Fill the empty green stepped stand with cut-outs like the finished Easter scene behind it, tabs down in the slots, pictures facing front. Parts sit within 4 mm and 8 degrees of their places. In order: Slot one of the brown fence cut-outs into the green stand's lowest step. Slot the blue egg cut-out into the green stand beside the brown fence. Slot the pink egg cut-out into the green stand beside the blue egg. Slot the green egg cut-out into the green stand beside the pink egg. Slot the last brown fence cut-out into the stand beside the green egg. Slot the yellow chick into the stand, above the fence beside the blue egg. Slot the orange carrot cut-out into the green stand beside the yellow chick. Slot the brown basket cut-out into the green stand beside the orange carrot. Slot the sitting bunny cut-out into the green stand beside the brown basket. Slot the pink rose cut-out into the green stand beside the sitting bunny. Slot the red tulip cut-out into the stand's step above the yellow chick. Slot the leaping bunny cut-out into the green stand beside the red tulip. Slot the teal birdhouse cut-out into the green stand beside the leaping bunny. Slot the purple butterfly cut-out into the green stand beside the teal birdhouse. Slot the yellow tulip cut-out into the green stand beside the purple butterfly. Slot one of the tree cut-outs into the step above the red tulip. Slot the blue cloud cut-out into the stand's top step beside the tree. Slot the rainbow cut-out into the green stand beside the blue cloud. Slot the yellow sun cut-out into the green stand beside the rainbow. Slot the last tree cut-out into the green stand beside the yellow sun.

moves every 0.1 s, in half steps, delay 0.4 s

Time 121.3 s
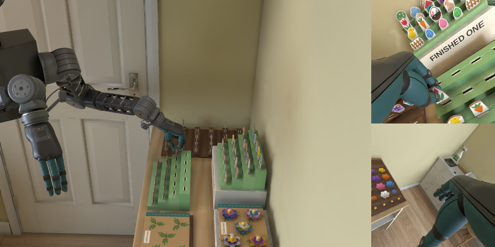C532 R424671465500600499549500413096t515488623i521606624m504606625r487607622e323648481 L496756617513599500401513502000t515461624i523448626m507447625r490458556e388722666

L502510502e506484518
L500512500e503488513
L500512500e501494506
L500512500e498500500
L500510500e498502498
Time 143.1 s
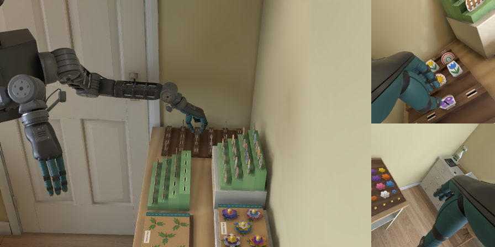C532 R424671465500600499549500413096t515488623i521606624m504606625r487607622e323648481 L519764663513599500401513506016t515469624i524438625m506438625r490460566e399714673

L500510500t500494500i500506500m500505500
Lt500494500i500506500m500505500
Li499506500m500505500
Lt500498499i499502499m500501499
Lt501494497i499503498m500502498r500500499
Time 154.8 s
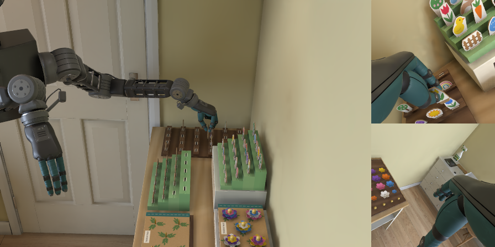C532 R424671465500600499549500413096t515488623i521606624m504606625r487607622e323648481 L528750645513599500401513504000t515461624i525449626m506447625r490458557e412714671

L461484389
L464484387500498500500
L466484388t503489496r499499500
L466484388
L463484389e546516461
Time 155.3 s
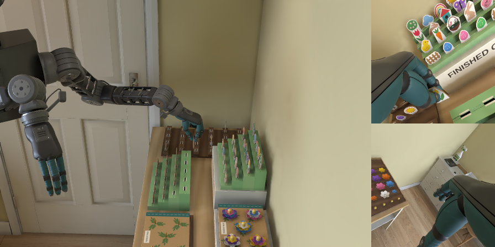C532 R424671465500600499549500413096t515488623i521606624m504606625r487607622e323648481 L513746620513599500401513503000t515461624i525449626m506447625r490458556e406720667

L464486387e550514458
L464492387500498502500e550516450
L465502392e546518443
L469522401e533518446
L473542418e516518454
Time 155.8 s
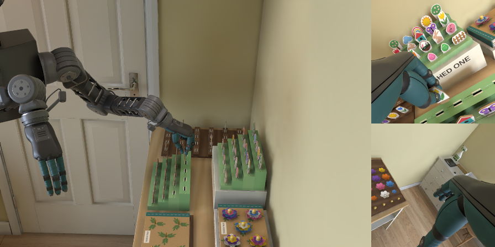C532 R424671465500600499549500413096t515488623i521606624m504606625r487607622e323648481 L504742591513599500401513502000t515461624i525449626m506447625r489457556e414726658

L482558445e498516473
L490564469e488512489
L496552489
L498532498
L500514500
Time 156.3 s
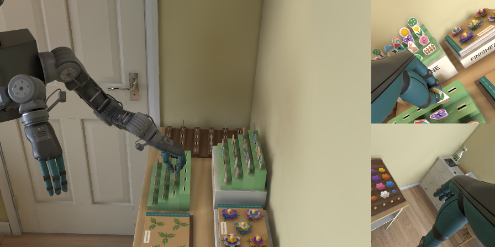C532 R424671465500600499549500413096t515488623i521606624m504606625r487607622e323647481 L496747566513599500401513501000t515461624i525449626m506447625r489457556e424730645

hold
hold
hold
L502500500500494500500
L502502500500488500500
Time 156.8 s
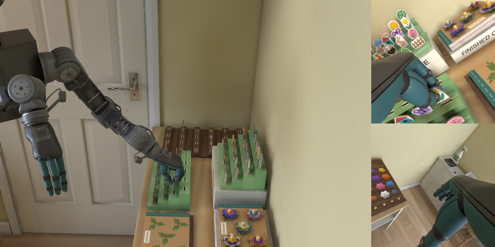C532 R424671465500600499549500413096t515488623i521606624m504606625r487607622e323648481 L495756564512599500401512501000t515461624i525449626m506447625r489457556e422732643

L502502498500488500500
L502504500
L502504500
L500506500
L500508500
L500510500
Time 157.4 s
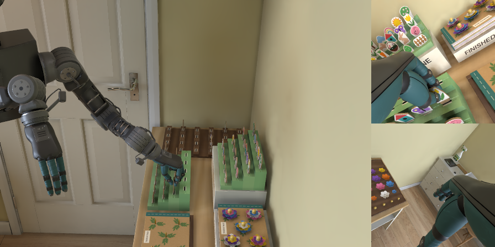C532 R424671465500600499549500413096t515488623i521606624m504606625r487607622e323648481 L496756564512599501401512494000t515461624i525449626m506447625r489457556e421733641

L500512502
L500512500
L500512500
hold
hold
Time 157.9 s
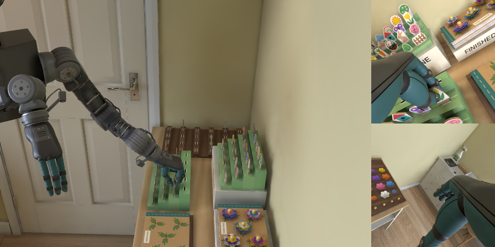C532 R424671465500600499549500413096t515488623i521606624m504606625r487607622e323648481 L496758564512599501401512494000t515461624i525449626m506447625r489457556e421733641

L500500500
hold
Lt502492497i498504498m500504498
Lt501497499i499501499m500501499
Lt500501500i500499500m500499500
Lt500503500i501497500m500496500
hold
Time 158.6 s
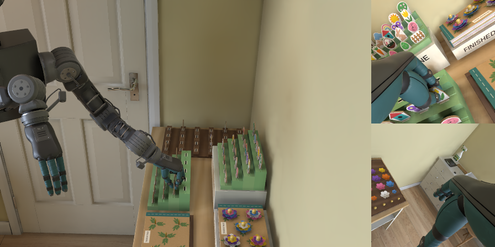C532 R424671465500600499549500413096t515488623i521606624m504606625r487607622e323648481 L496760564512599501401512494000t515461624i525449626m506447625r489457556e420733641

Li500498500
L498500500t500499500i500496500r500501503
Lt500499500i499497500m500499500r501502506
L498498500r501503507
L498494500r501502506
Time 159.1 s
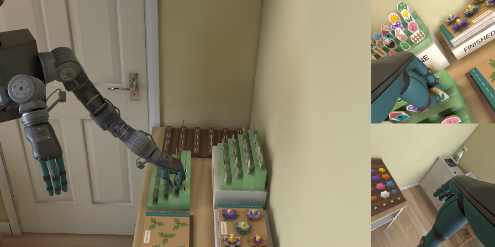C532 R424671465500600499549500413096t515488623i521606624m504606625r487607622e323648481 L496760564512599501401512494004t515464624i525446625m506444625r489457556e420733641

L498488500t500505500i500495500m500495500r500501504
L500474500
L501460504i500496500r500500502
L506454520
L511456541
